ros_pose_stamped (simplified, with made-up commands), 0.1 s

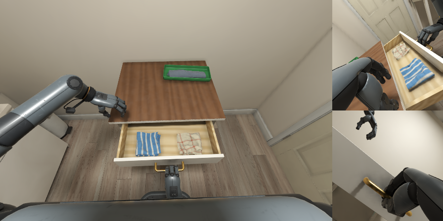R 279 -22 716, 76 -1 -64, 64 1 76, 0, tips 17 40 122, 24 53 124, 6 53 123, -13 57 121. L 499 234 902, 0 -5 -100, -9 99 -5, 50, tips 17 -14 123, 27 -80 125, 6 -80 124, -16 -80 121. Base. Head -2 54. Camera 125 -2 1440, 59 -2 -81, -3 -100 0
right_pose: {position: {x: 0.2794, y: -0.0218, z: 0.7159}, orientation: {x: 0.640, y: 0.642, z: 0.294, w: 0.303}}
right_gripper: {position: 0.0000}
right_thumb: {thumb_x: 0.0171, thumb_y: 0.0401, thumb_z: 0.1219}
right_index: {index_x: 0.0240, index_y: 0.0526, index_z: 0.1236}
right_middle: {middle_x: 0.0056, middle_y: 0.0526, middle_z: 0.1231}
right_ring: {ring_x: -0.0134, ring_y: 0.0565, ring_z: 0.1207}
left_pose: {position: {x: 0.4990, y: 0.2343, z: 0.9017}, orientation: {x: -0.047, y: 0.999, z: -0.026, w: 0.001}}
left_gripper: {position: 0.0495}
left_thumb: {thumb_x: 0.0166, thumb_y: -0.0138, thumb_z: 0.1234}
left_index: {index_x: 0.0266, index_y: -0.0799, index_z: 0.1245}
left_middle: {middle_x: 0.0056, middle_y: -0.0799, middle_z: 0.1243}
left_ring: {ring_x: -0.0155, ring_y: -0.0800, ring_z: 0.1211}
base: {forward: 0.0000, left: 0.0000, turn_left: 0.000}
head: {pan: -0.029, tilt: 0.942}

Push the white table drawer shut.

right_pose: {position: {x: 0.2775, y: -0.0213, z: 0.7190}, orientation: {x: 0.640, y: 0.641, z: 0.296, w: 0.304}}
right_thumb: {thumb_x: 0.0210, thumb_y: 0.0656, thumb_z: 0.1098}
right_index: {index_x: 0.0230, index_y: 0.0366, index_z: 0.1166}
right_middle: {middle_x: 0.0056, middle_y: 0.0463, middle_z: 0.1205}
right_ring: {ring_x: -0.0135, ring_y: 0.0519, ring_z: 0.1190}
left_pose: {position: {x: 0.4981, y: 0.2341, z: 0.9024}, orientation: {x: -0.047, y: 0.999, z: -0.026, w: 0.001}}
left_gripper: {position: 0.0497}
left_thumb: {thumb_x: 0.0168, thumb_y: -0.0144, thumb_z: 0.1234}
left_index: {index_x: 0.0267, index_y: -0.0793, index_z: 0.1245}
left_middle: {middle_x: 0.0056, middle_y: -0.0791, middle_z: 0.1243}
left_ring: {ring_x: -0.0157, ring_y: -0.0794, ring_z: 0.1212}
base: {forward: -0.0001, left: 0.0000, turn_left: 0.000}
head: {pan: -0.031, tilt: 0.943}
